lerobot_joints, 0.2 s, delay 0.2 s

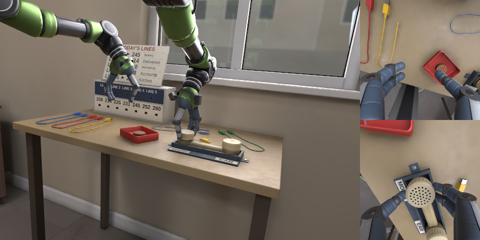R joints -6 24 44 8 -107 13, 501 -163 854, 0 -1 -100, 99 -12 0, 49, tips 0 -34 145, 12 33 146, -12 32 147. L joints -6 0 90 37 -74 111, 489 116 938, 0 0 -100, 34 -94 0, 60, tips 0 39 145, 12 -38 147, -12 -38 147. Torso joints 828. Base. Camera -194 -509 1066, 86 46 -21, 49 -87 8
{"right_j1.pos": -5.9, "right_j2.pos": 24.2, "right_j3.pos": 43.5, "right_j4.pos": 8.3, "right_j5.pos": -106.6, "right_j6.pos": 12.8, "right_grip.pos": 39, "right_thumb_x.pos": 0.0, "right_thumb_y.pos": -33.9, "right_thumb_z.pos": 144.8, "right_index_x.pos": 11.5, "right_index_y.pos": 32.6, "right_index_z.pos": 146.4, "right_middle_x.pos": -11.5, "right_middle_y.pos": 32.3, "right_middle_z.pos": 146.6, "left_j1.pos": -5.7, "left_j2.pos": 0.5, "left_j3.pos": 90.3, "left_j4.pos": 37.0, "left_j5.pos": -74.4, "left_j6.pos": 110.6, "left_grip.pos": 47, "left_thumb_x.pos": 0.0, "left_thumb_y.pos": 38.7, "left_thumb_z.pos": 145.3, "left_index_x.pos": 11.5, "left_index_y.pos": -38.0, "left_index_z.pos": 146.8, "left_middle_x.pos": -11.5, "left_middle_y.pos": -37.9, "left_middle_z.pos": 146.7, "t1.pos": 827.9, "forward.pos": 0.0, "left.pos": 0.0, "turn_left.pos": 0.0}

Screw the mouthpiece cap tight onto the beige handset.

{"right_j1.pos": 0.9, "right_j2.pos": 15.0, "right_j3.pos": 57.4, "right_j4.pos": 35.2, "right_j5.pos": -92.4, "right_j6.pos": 58.8, "right_grip.pos": 27, "right_thumb_x.pos": 0.0, "right_thumb_y.pos": -7.5, "right_thumb_z.pos": 137.4, "right_index_x.pos": 11.5, "right_index_y.pos": 12.3, "right_index_z.pos": 141.7, "right_middle_x.pos": -11.5, "right_middle_y.pos": 11.1, "right_middle_z.pos": 141.6, "left_j1.pos": -5.7, "left_j2.pos": 0.5, "left_j3.pos": 90.3, "left_j4.pos": 37.0, "left_j5.pos": -74.4, "left_j6.pos": 110.6, "left_grip.pos": 48, "left_thumb_x.pos": 0.0, "left_thumb_y.pos": 38.9, "left_thumb_z.pos": 145.3, "left_index_x.pos": 11.5, "left_index_y.pos": -38.3, "left_index_z.pos": 146.9, "left_middle_x.pos": -11.5, "left_middle_y.pos": -38.5, "left_middle_z.pos": 146.6, "t1.pos": 827.9, "forward.pos": 0.0, "left.pos": 0.1, "turn_left.pos": 0.0}
